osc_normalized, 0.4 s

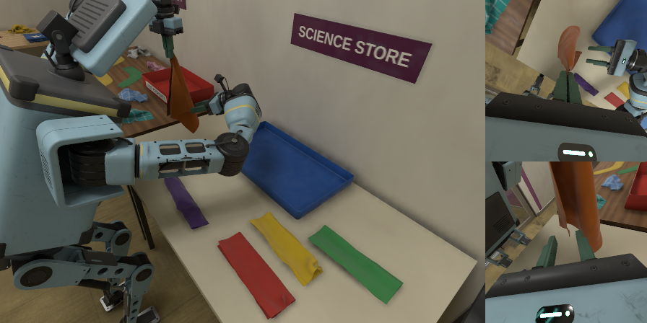R 511 -5 218, -48 80 -37, 86 51 0, 36. L 471 78 410, 0 -1 -100, 33 -95 0, 2. Base. Camera -14 -845 714, 54 58 -62, 74 -67 2

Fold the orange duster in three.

[-0.093, 0.126, -0.085, 0.000, 0.000, 0.000, 0.35, 0.000, 0.000, 0.000, 0.000, 0.000, 0.000, 0.95, 0.000, 0.000, 0.000]
